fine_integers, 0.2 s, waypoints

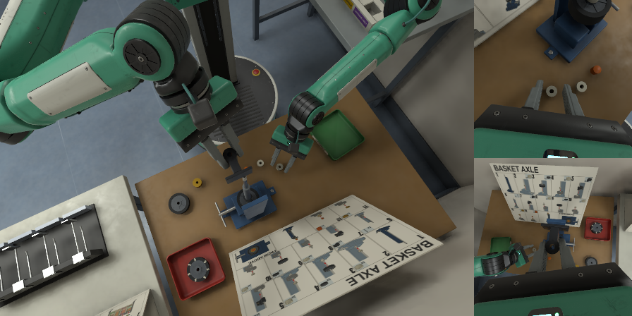R 619 -118 400, 51 18 -84, 35 -93 1, 22. L 584 28 36, 36 -42 -84, -76 -65 0, 37. Base. Camera 757 -125 812, -30 4 -95, 34 94 -7
61857,-11760,39994,-28794,-5320,-8493,2226,58427,2843,3630,25443,-11709,7577,3653,0,0,0

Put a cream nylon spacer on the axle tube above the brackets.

64281,-10836,39786,-28841,-5196,-8488,1232,58425,2834,2227,25434,-11712,7599,3653,4,3,-3
